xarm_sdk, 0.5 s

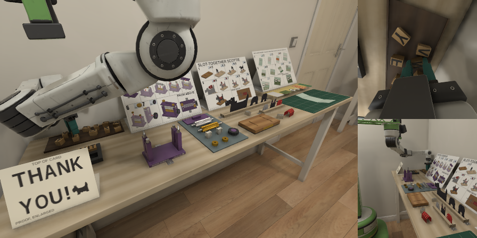R 840 260 33, 0 0 -100, 93 36 0, 29. Base. Camera 9 172 414, 76 -46 -46, -54 -84 -4
arm.set_servo_cartesian([840.0, 259.5, 32.8, -180.0, -0.2, 111.0])
arm.set_gripper_position(261)
base.move(0.0, 0.0, 0.0)

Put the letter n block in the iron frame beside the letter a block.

arm.set_servo_cartesian([839.2, 259.5, 59.6, -180.0, -0.1, 111.2])
arm.set_gripper_position(189)
base.move(-0.1, 0.0, 0.0)
